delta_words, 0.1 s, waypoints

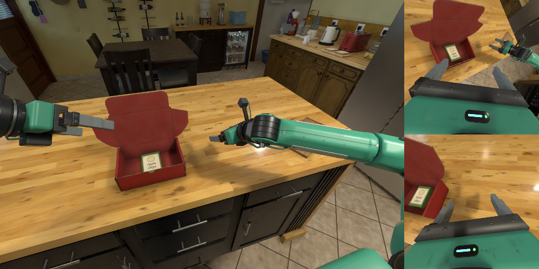R 79 427 532, -47 59 66, 81 -1 58, 91. L -254 247 325, 47 64 61, 88 -37 -29, 110. Base. Head -17 39. Camera 562, 0 63 78, 100 0 0

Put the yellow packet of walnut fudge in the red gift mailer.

R right 98 down 6 away 21 ccw 3 L right 0 tipaway 0 B500500500 E499500
